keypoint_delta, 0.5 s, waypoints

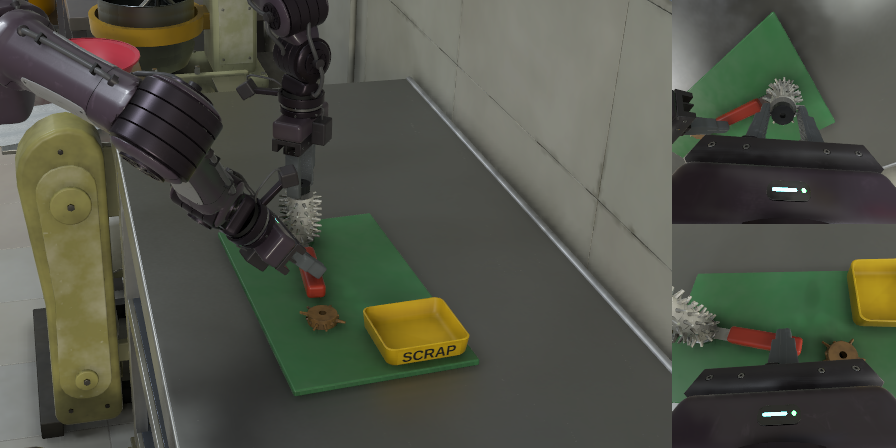R -6 825 1406, 67 68 31, 42 1 -91, 0. L -33 761 1554, 0 100 0, 37 0 93, 39. Base. Camera 872, 1 47 88, 100 -3 0

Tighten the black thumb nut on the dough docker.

R500511497495505499495505499 L501501499486499463514499536 B500500500
